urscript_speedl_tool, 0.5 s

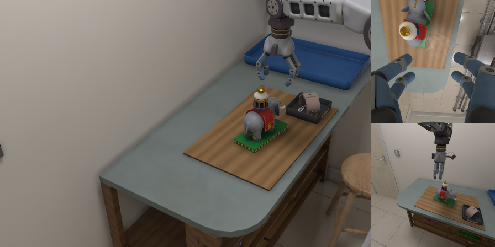R 262 811 1399, 0 100 0, 87 1 -49, 70, tips 18 -43 146, 18 43 147, -18 43 146, -18 -43 146. Base. Camera 1131, -3 58 82, 100 5 0

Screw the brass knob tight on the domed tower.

speedl(in_tool([-0.001, 0.004, -0.002, 0.01, 0.01, -0.01]), a=5)
rq_move(113)
set_thumb([0.000, 0.000, 0.000])
set_index([0.000, 0.000, 0.000])
set_middle([0.000, 0.000, 0.000])
set_ring([0.000, 0.000, 0.000])
set_base([0.000, 0.000, 0.000])
